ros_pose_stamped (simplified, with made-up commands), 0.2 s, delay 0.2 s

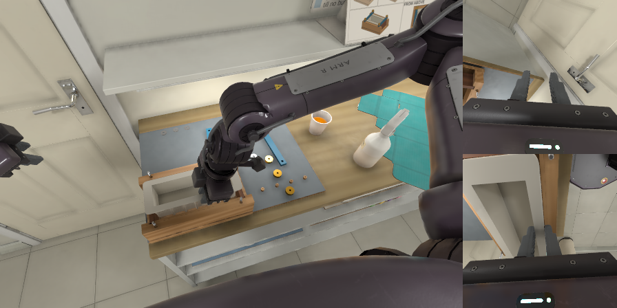R 383 -24 147, 7 30 -95, -100 0 -7, 15. L 534 331 257, 49 0 -87, 75 50 43, 32. Base. Head -16 54. Camera 127 -19 661, 56 -16 -81, -28 -96 0
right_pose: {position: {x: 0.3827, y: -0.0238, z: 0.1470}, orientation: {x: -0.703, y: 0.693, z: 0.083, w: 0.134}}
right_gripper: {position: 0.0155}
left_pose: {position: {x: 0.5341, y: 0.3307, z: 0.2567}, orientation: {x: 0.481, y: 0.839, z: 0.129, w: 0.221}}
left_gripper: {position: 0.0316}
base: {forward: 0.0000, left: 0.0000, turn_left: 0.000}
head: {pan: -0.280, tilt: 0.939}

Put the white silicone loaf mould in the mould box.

right_pose: {position: {x: 0.3830, y: -0.0239, z: 0.1359}, orientation: {x: -0.703, y: 0.692, z: 0.082, w: 0.138}}
right_gripper: {position: 0.0099}
left_pose: {position: {x: 0.5339, y: 0.3308, z: 0.2568}, orientation: {x: 0.481, y: 0.838, z: 0.129, w: 0.221}}
